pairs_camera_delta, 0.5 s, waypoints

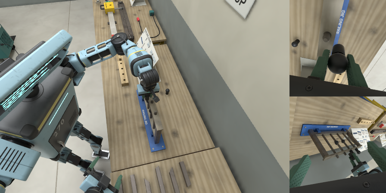R -148 294 654, 13 -25 96, -76 -64 -6, 110. L 13 -3 933, -5 40 92, -97 19 -13, 32. Base. Camera 1088, 0 -57 -82

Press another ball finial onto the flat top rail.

R: position x=+0 y=+1 z=+1 rotation rx=+0.0 ry=-0.1 rz=+0.1 | L: position x=+31 y=-4 z=-12 rotation rx=+0.1 ry=+0.8 rz=+0.5 grip=-32 | base forward=+0 left=+0 turn_left=+0.0
